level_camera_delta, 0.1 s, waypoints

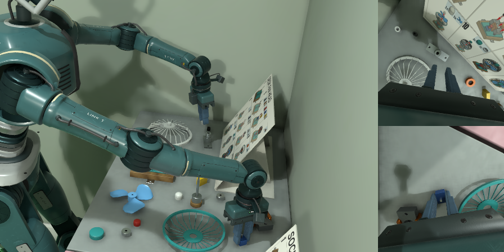R 214 864 1012, 0 100 0, -90 0 -43, 21. L 115 770 1536, 16 98 7, 38 0 -93, 22. Base. Camera 882, 4 46 89, 100 -8 0

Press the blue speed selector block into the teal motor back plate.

R500435500500499500479 L501500500 B501500500
